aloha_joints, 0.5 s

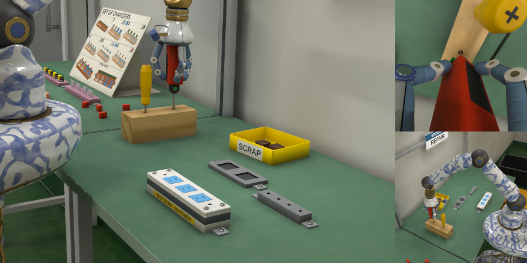R joints 13 39 14 88 -9 57 -56, 570 -27 159, -4 3 -100, 52 86 0, 36, tips 0 -23 143, 19 19 145, -29 0 143. Torso joints 588. Base. Camera -674 -937 467, 80 53 -28, 56 -83 3
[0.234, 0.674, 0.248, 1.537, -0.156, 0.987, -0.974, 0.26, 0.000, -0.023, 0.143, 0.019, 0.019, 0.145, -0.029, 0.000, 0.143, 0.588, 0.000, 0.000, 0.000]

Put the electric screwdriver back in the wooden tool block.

[0.230, 0.705, 0.241, 1.558, -0.164, 0.933, -0.968, 0.15, 0.001, -0.002, 0.132, -0.010, -0.006, 0.122, 0.010, -0.006, 0.122, 0.589, 0.000, 0.000, 0.000]
